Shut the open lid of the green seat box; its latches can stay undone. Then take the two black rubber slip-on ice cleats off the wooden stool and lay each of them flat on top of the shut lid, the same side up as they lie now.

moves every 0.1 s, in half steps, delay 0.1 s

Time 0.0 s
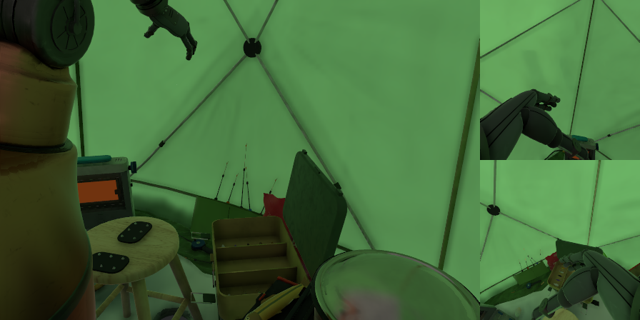C522 R461514466464562569592535517081t513490603i518589604m503590605r489590602e458422377 L339513461544545578569539439081t513510603i518411604m503411605r489410602e325440371

hold
R500504500 L500504500
R500518500e501518501 L500518500e500518500
R500532500e499536499 L500534500e501534499
R500538500e497542494 L500538500e502540496
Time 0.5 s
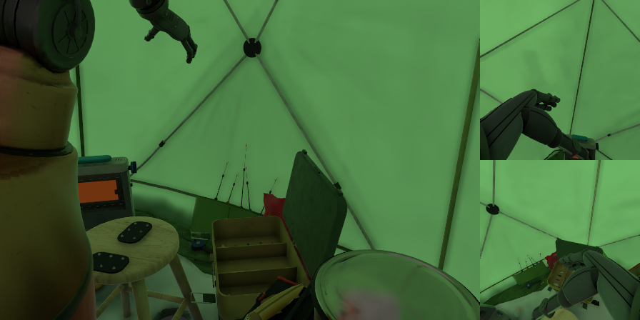C522 R461518466464563569592535517081t513490603i518589604m503590605r489590602e458424378 L339516461544545578569539439081t513510603i518411604m503411605r489410602e324441371

R500528500e499532496 L501526499e500530497
Re499514499 L501512499
hold
R501500499
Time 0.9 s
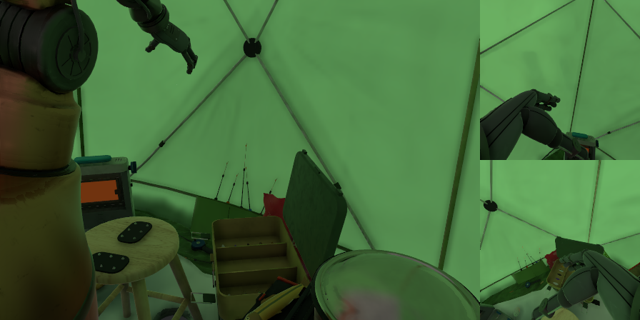C522 R460522467464562569592535517081t513490603i518589604m503590605r489590602e458430377 L340521461544545578569539439081t513510603i518411604m503411605r489410602e325448371

hold
hold
R514508509499500499500
R530516518499500496500
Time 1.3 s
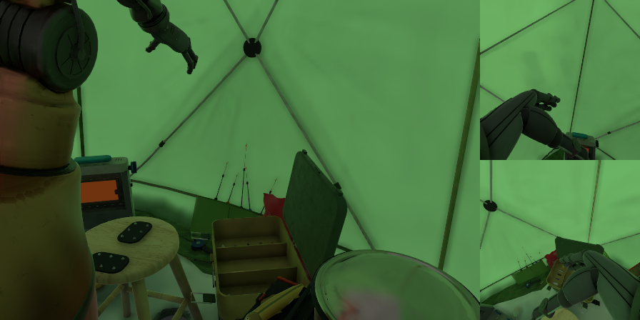C522 R461523467464563569592535517081t513490603i518589604m503590605r489590602e458430377 L340521461544545578569539439081t513510603i518411604m503411605r489410602e325448371

R553528522495500488500
R570536520491500481500
R584542515487500477500
R589546508486500475500
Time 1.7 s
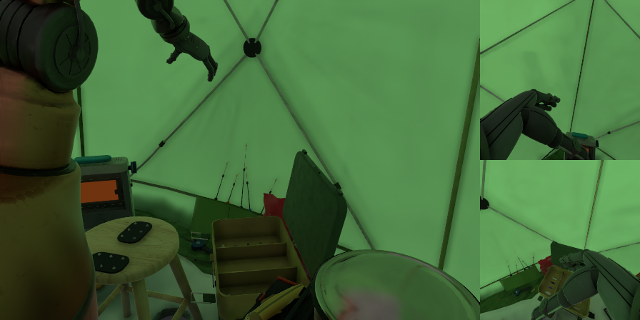C522 R474530471471570566595526515081t513490603i518589604m503590605r489590602e461432386 L340521461544545578569539439081t513510603i518411604m503411605r489410602e325448371

R592550503484500474500
R593552499484500474500
R591552496483500475500
R591552493481500477500
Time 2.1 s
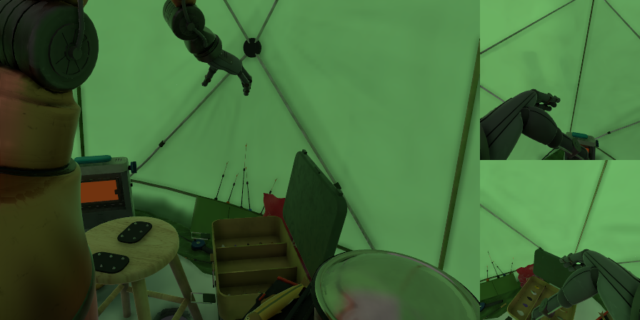C522 R495541471485581556599509514081t513490603i518589604m503590605r489590602e466437399 L340521461544545578569539439081t513510603i518411604m503411605r489410602e325448371

R590554491481500477500
R590554488481500477500
R587554486483500478500
R587554483483500478500
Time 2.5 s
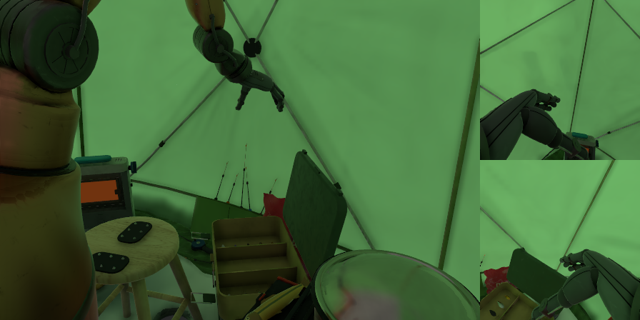C522 R515554469500590544599493514081t513490603i518589604m503590605r489590602e472446411 L340521461544545578569539439081t513510603i518411604m503411605r489410602e325448371

R587554483480500478500
R587554480478502479500
R585556477478502479500
R583556475478502479500
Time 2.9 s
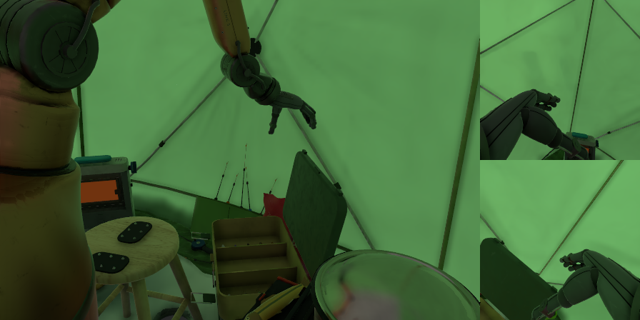C522 R535566464515594529597480516081t513490603i518589604m503590605r489590602e478458421 L340521461544545578569539439081t513510603i518411604m503411605r489410602e325448371

R582558477478502482500
R580564481482502486500
R573572488489500491500e537584517
R567580493
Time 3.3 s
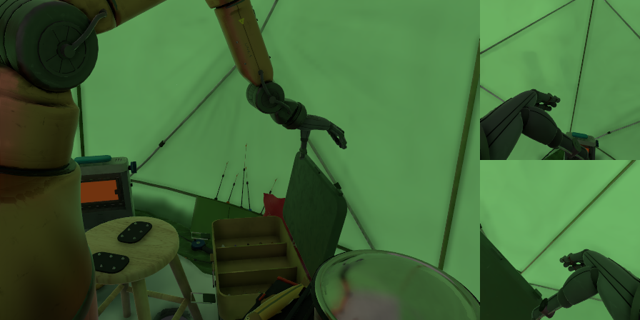C522 R553580459526595515594471519081t513490603i518589604m503590605r489590602e484474429 L339521461544545578569539439081t513510603i518411604m503411605r489410602e325448371

R554576497499500499500
R540570499
R523552501
R511534501
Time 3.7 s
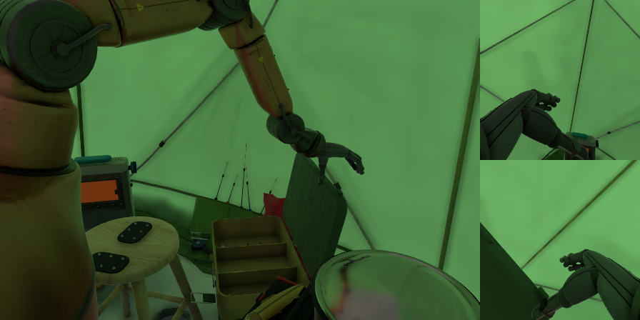C522 R564597459527595514594471520081t513490603i518589604m503590605r489590602e491493430 L340521461544545578569539439081t513510603i518411604m503411605r489410602e325448371

R504514499
R500504500
hold
hold
R494518500
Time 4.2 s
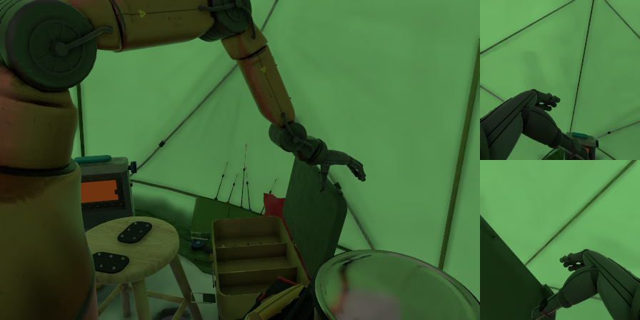C522 R565600459527595514594470519081t513490603i518589604m503590605r489590602e492498430 L340521461544545578569539439081t513510603i518411604m503411605r489410602e325448371

R489538497
R485554495
R480558496
R469544496
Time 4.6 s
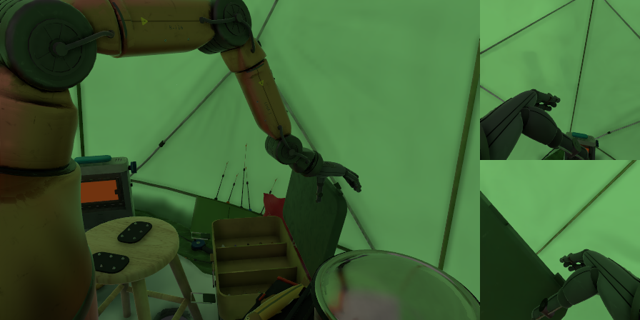C522 R562609458527595514594470519081t513490603i518589604m503590605r489590602e492504431 L340521461544545578569539439081t513510603i518411604m503411605r489410602e325448371

R456522494
R445502493
R440494490
R441492492i500497501
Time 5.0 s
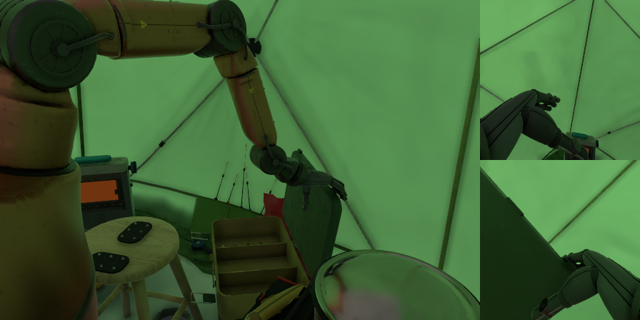C522 R552612457528595514593470519081t513490603i518592603m503590605r489590602e490506433 L340521461544545578569539439081t513510603i518411604m503411605r489410602e325448371

R449490492i500496501
R472478496496498501500
R493464498487492501500i499497501
R501460501472480502500i500500501
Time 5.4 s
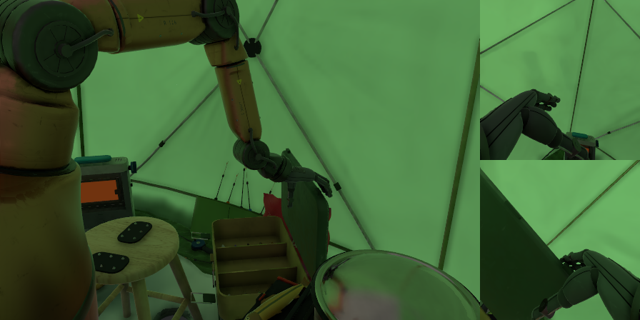C522 R544608456527595512593471522081t513490603i518588604m503590605r489590602e487500436 L340521461544545578569539439081t513510603i518411604m503411605r489410602e325448371

R501466501457468504500i500501500
R500472503452462506500
R500476503449458506500
R500476503450456505500
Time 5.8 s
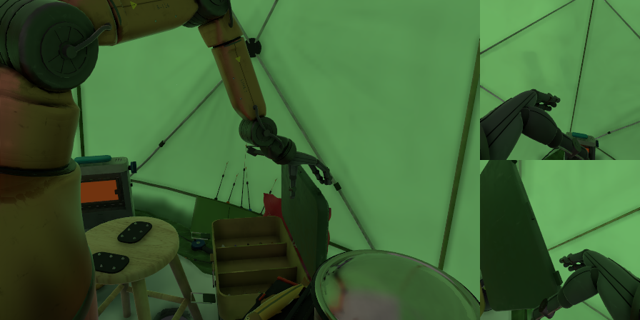C522 R544602455524596488585485551081t513490603i518588605m503590605r489590602e482492437 L340521461544545578569539439081t513510603i518411604m503411605r489410602e325448371

R500478503452454506500
R499480501454454506500
R497480500456452508500
R497480500457450509500
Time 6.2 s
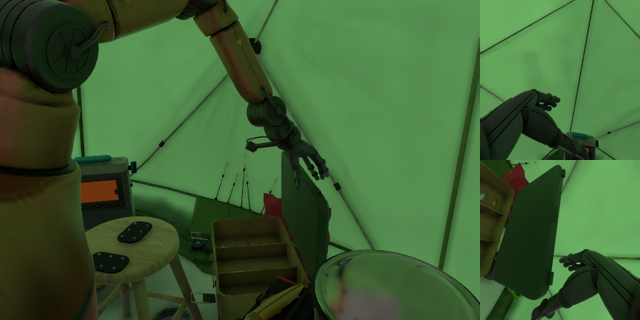C522 R544597455529589463561513578081t513490603i518588605m503590605r489590602e478487439 L340521461544545578569539439081t513510603i518411604m503411605r489410602e325448371

R499480499460448510500
R497484500463446510500
R499484499464446508500
R497486497466446510500
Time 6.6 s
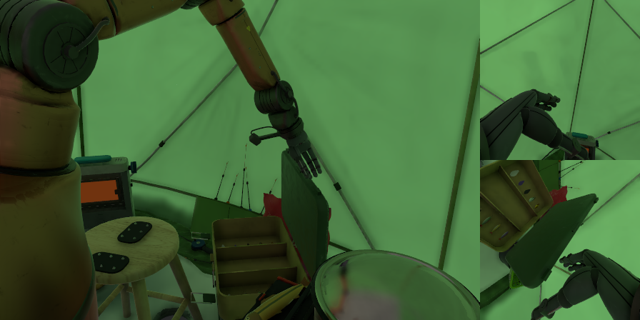C522 R544593455541578452524542588081t513490603i518588605m503590605r489590602e481483436 L340521461544545578569539439081t513510603i518411604m503411605r489410602e325448371

R497488497467444511500
R499488496470442511500
R499490496473442512500
R500492494474442513500
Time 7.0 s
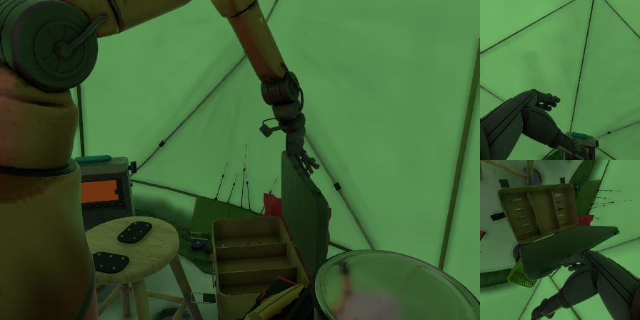C522 R544590454555570455483562576081t513490603i518588605m503590605r489590602e487480429 L340521461544545578569539439081t513510603i518411604m503411605r489410602e325448371

R500494494477440513500
R500496494479438516500e530502467
R502498493481438515500
R502500493484438515500
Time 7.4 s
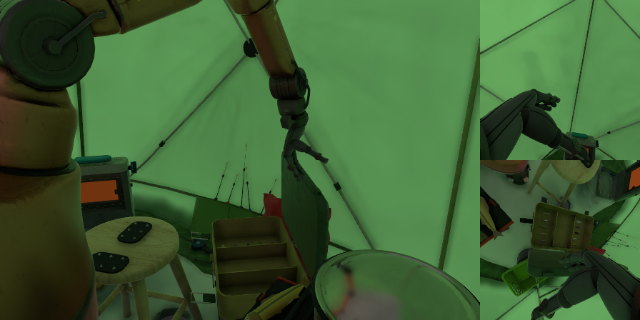C522 R544589454565571472446569548081t513490603i518588605m503590605r489590602e494480422 L340521461544545578569539439081t513510603i518411604m503411605r489410602e325448371

R503504492485438516500
R507508493486438518500
R509514495489438518500
R510526496494450514500
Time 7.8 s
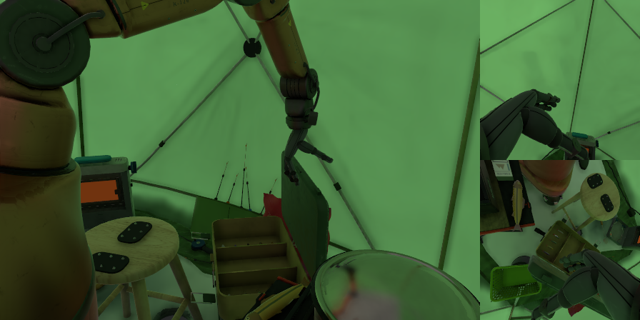C522 R545590453564577495424564510081t513490603i518588605m503590605r489590602e501483415 L340521461544545578569539439081t513510603i518411604m503411605r489410602e325448371

R513536496495462510500
R513536499498480504500
R508528500
R506514500500500500500
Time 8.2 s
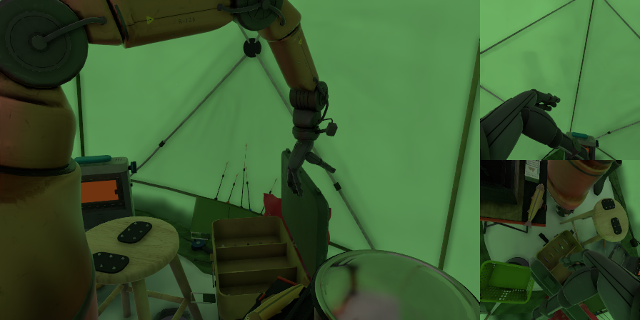C522 R548597453558581508420559490081t513490603i518588605m503590605r489590602e505492412 L340521461544545578569539439081t513510603i518411604m503411605r489410602e325448371

hold
hold
hold
R506514500
R514528501
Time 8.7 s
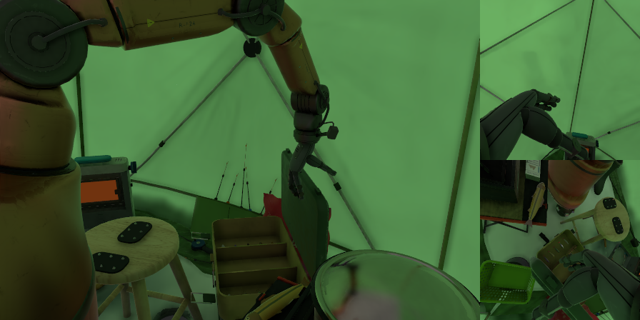C522 R548599453558581507420559490081t513490603i518588605m503590605r489590602e505494413 L340521461544545578569539439081t513510603i518411604m503411605r489410602e325448371

R517542501
R514548501
R501548499502500496500
R485542498502498490500
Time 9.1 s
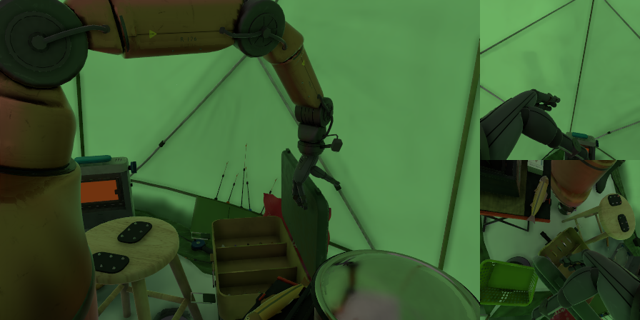C522 R551607453558581507420558490081t513490603i518588605m503590605r489590602e506504413 L340521461544545578569539439081t513510603i518411604m503411605r489410602e325448371

R461532495502498479500
R444522495503500470500
R437516493504500469500
R435514491504500472500
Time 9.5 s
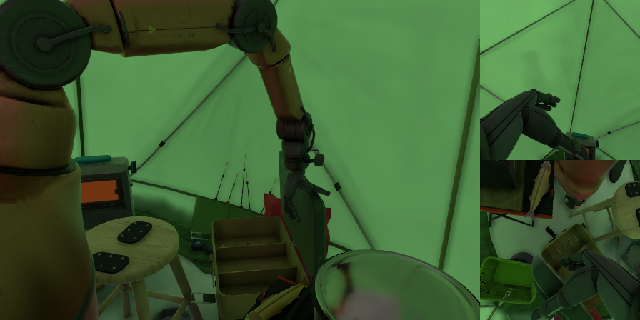C522 R544614452569571509429570490081t513487602i518588605m503590605r489590602e502501420 L340521461544545578569539439081t513510603i518411604m503411605r489410602e325448371

R428516493504502478500t499504501
R418522491502502482500t499505502
R414526492502500487500t499505502
R417528492502500493500
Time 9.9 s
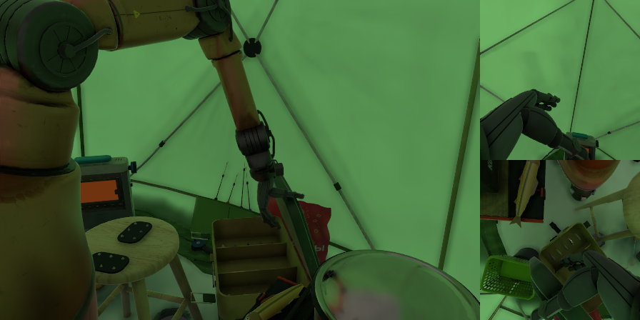C522 R529618450581558510443582493081t513488603i518588605m503590605r489590602e479499441 L340521461544545578569539439081t513510603i518411604m503411605r489410602e325448371

R421538491t500501500
R422548492t500499500
R428556493
R435560491
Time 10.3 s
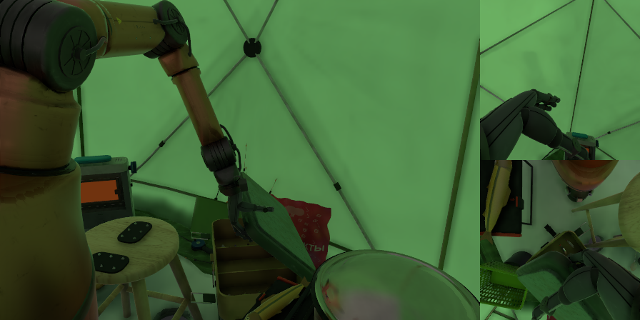C522 R511626448583555511445584493081t512490603i518588605m503590605r489590602e457508451 L340521461544545578569539439081t513510603i518411604m503411605r489410602e325448371

R441562492i500502499
R448562493
R455560495
R463556496
